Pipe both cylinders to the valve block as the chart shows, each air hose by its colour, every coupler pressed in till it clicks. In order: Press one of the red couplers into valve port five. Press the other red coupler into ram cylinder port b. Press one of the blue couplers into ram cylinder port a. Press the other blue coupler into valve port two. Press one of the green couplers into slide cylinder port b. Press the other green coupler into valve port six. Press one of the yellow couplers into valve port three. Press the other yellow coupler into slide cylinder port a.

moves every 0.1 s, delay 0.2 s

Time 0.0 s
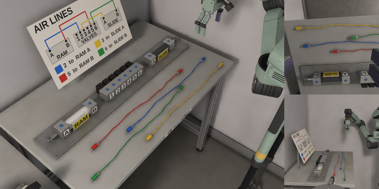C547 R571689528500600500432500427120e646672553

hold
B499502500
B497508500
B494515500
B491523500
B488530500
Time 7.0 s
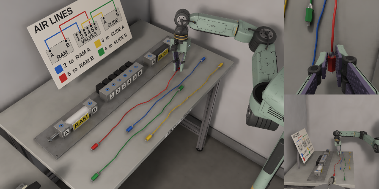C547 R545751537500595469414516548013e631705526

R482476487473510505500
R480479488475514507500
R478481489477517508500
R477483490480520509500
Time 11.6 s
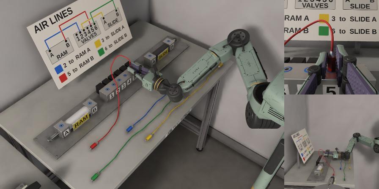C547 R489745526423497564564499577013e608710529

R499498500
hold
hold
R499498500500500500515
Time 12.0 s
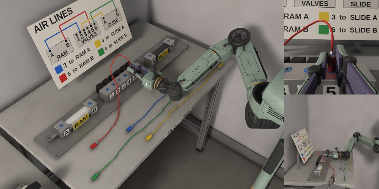C547 R489745526423501564564499577013e608708528

hold
hold
hold
hold
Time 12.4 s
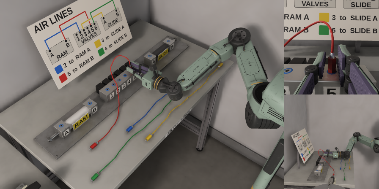C547 R489744526423501564564499577024e608708528

hold
R505499496
R512496490
R515495487496500499500
R510497487488498496500
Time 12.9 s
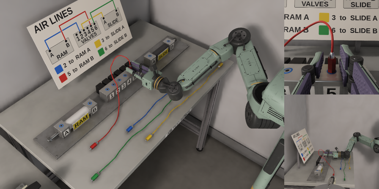C547 R489744526423501563563499577028e609708528

R504501487481497492500
R501501486478497490500
R499501483477497489500e510492497
R497500482477498489500e507495499
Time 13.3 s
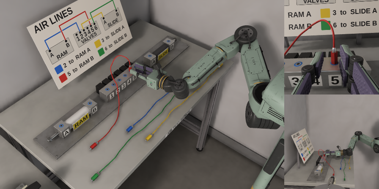C547 R494743520422514561562507578028e614703527

R496500482478498488500e501491497
R494499480479498488500e495496499
R492498477478499487500e485502500
R490500476477501486500
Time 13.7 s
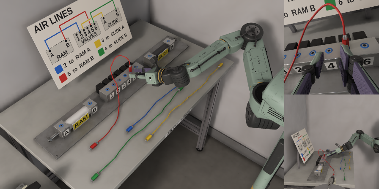C547 R493743513425544549562523575028e617699526

R486499472477502486500
R484498468477504486500
R481498465478506485500
R478498462478509485500
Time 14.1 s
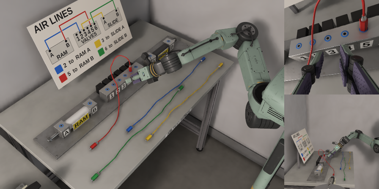C547 R488743503436571530568533565028e608699526

R477499461479512487500e448497484
R475500459480515488500e448497480
R475501458483517489500e449498476
R474502457485520490500e450499473
